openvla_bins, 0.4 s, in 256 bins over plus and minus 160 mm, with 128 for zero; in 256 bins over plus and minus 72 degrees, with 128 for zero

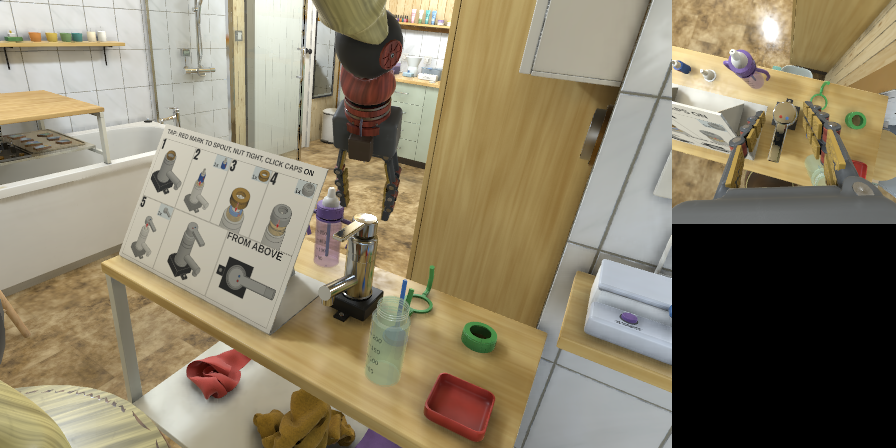R 51 -41 736, 4 64 76, 96 20 -22, 62. Camera 503, 8 -90 -43

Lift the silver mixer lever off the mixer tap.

127 147 140 128 128 128 120
